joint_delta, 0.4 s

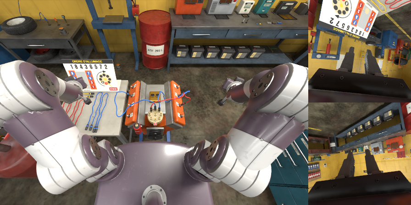R joints 32 -10 38 118 0 -25 0, 443 -427 1273, 73 -46 -51, 53 85 0, 30. L joints 31 -8 35 119 3 -26 -1, 447 425 1278, 74 46 -49, -54 84 -1, 29. Torso joints 886. Base. Head 0 57. Camera 11 0 1748, 54 0 -84, 0 -100 0

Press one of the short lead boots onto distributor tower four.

R491495499505521500484500 L508506501494483500513500 B501538500
